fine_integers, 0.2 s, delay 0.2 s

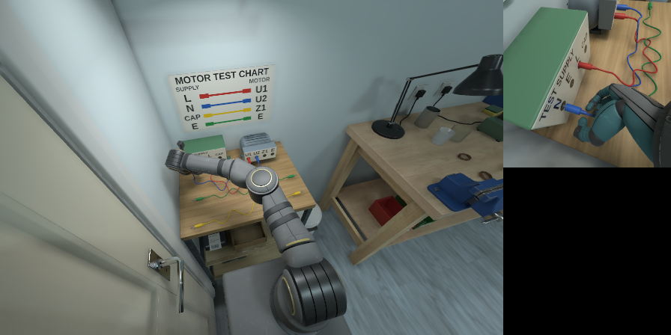R 632 263 57, 61 44 -66, -6 -81 -58, 8, tips 15 25 90, 15 54 92, 5 37 64. Base. Head -14 48. Camera 17 139 693, 65 -17 -74, -25 -97 0
63161,26285,5704,-24203,3335,-7931,815,1509,2473,8999,1490,5409,9190,523,3686,6365,0,0,0,-2519,8313

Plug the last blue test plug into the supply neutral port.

63636,26837,6075,-24210,3347,-7898,774,1516,2481,8999,1435,5410,9192,524,3679,6241,0,1,0,-2515,8312
